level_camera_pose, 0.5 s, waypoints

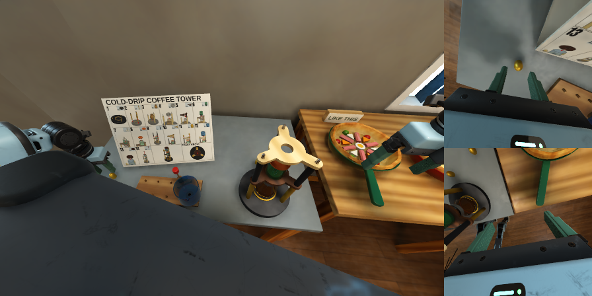R 418 313 191, 0 100 0, 99 0 -11, 104. L -478 535 308, 1 100 0, 99 -1 12, 44. Base. Head 20 52. Camera 1356, 0 78 62, 100 0 0
R604578298500600500599500489104 L380634327501600500599499512044 B500500500 E500500

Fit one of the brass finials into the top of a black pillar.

R605578298 L381645327500600500599500512044
